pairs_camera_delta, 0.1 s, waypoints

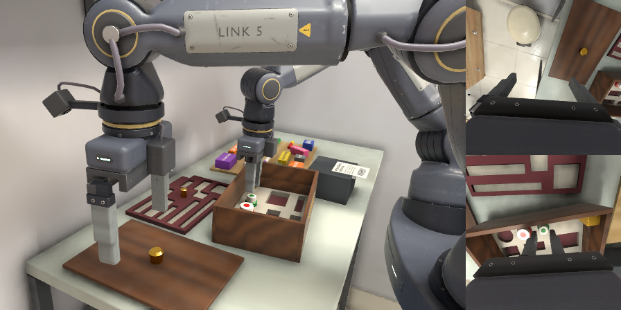R 45 66 809, -6 93 35, 39 -30 87, 25. L -117 85 437, -5 93 35, 26 -33 91, 110. Base. Camera 416, 5 -93 -35

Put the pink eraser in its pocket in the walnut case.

R: position x=+6 y=-36 z=-5 | L: position x=+0 y=-1 z=+0 rotation rx=+0.0 ry=+0.0 rz=+0.1 | base forward=+0 left=+0 turn_left=+0.0
